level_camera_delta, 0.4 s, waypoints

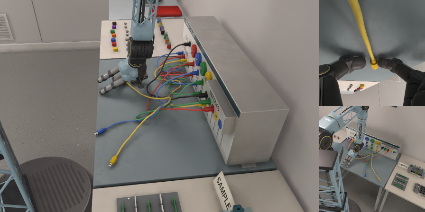R -124 709 1070, -24 87 44, -91 -5 -40, 22, tips 0 -24 157, 30 128 153, 0 22 160, -30 125 157. Camera 1566, 2 62 79, 100 -3 0

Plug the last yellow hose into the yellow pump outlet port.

R497502502501488500502t500499502i500499501m500500500r500500500
